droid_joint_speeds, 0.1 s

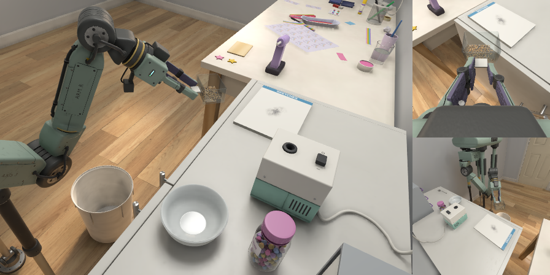R joints -108 39 27 128 -45 -105 -1, 407 508 848, 57 55 -62, 70 -72 1, 25. Torso joints 522. Camera 691 -31 1239, -28 69 -67, 88 46 10

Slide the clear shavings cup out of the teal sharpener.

[-0.23, -0.17, 0.37, -0.16, 0.89, 0.36, -0.33, 1.00, 0.005]
